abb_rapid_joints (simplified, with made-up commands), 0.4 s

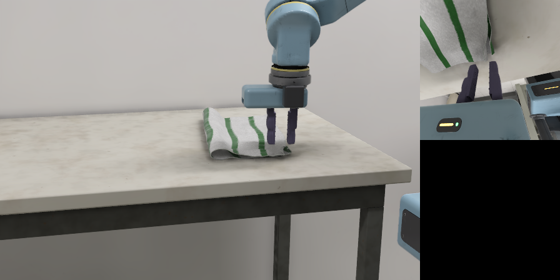R joints 6 60 69 114 -88 71 -93, 425 288 890, 1 0 -100, -18 -98 0, 22. Torso joints 526. Camera -650 718 1188, 93 -25 -26, -26 -97 1
MoveAbsJ [6.3,60.0,68.9,114.3,-88.5,71.4,-92.8], v10, fine, tool0;
g_MoveTo 22.0;
Set_torso [525.6];

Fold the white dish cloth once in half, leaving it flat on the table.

MoveAbsJ [5.2,62.4,67.7,114.4,-90.9,70.9,-91.2], v60, fine, tool0;
